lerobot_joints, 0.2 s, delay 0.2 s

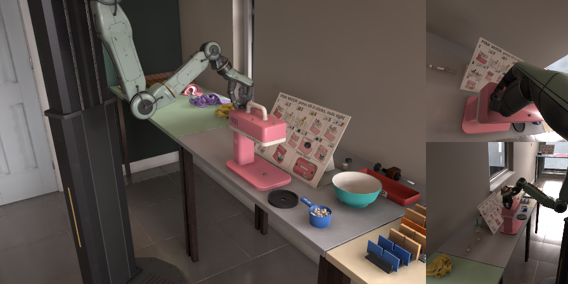R joints -62 5 118 -15 -89 21, 343 426 1070, 0 0 -100, 80 60 0, 9, tips 19 36 148, 21 76 149, 8 53 77, -13 50 69. Torso joints 833. Base. Camera 1038 -949 1549, -48 79 -39, 86 51 -3
{"j1.pos": -62.2, "j2.pos": 5.1, "j3.pos": 118.1, "j4.pos": -14.9, "j5.pos": -89.0, "j6.pos": 21.3, "grip.pos": 8, "thumb_x.pos": 19.3, "thumb_y.pos": 36.0, "thumb_z.pos": 148.1, "index_x.pos": 20.8, "index_y.pos": 75.9, "index_z.pos": 149.4, "middle_x.pos": 8.5, "middle_y.pos": 53.2, "middle_z.pos": 76.6, "ring_x.pos": -13.3, "ring_y.pos": 50.4, "ring_z.pos": 68.5, "t1.pos": 832.6, "forward.pos": 0.0, "left.pos": 0.0, "turn_left.pos": 0.0}

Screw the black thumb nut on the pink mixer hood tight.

{"j1.pos": -70.2, "j2.pos": 10.3, "j3.pos": 111.4, "j4.pos": -33.8, "j5.pos": -101.6, "j6.pos": 51.5, "grip.pos": 0, "thumb_x.pos": 22.7, "thumb_y.pos": 45.3, "thumb_z.pos": 145.7, "index_x.pos": 21.9, "index_y.pos": 68.4, "index_z.pos": 147.3, "middle_x.pos": 8.5, "middle_y.pos": 53.8, "middle_z.pos": 75.6, "ring_x.pos": -13.8, "ring_y.pos": 50.9, "ring_z.pos": 67.4, "t1.pos": 832.6, "forward.pos": 0.0, "left.pos": 0.0, "turn_left.pos": 0.0}
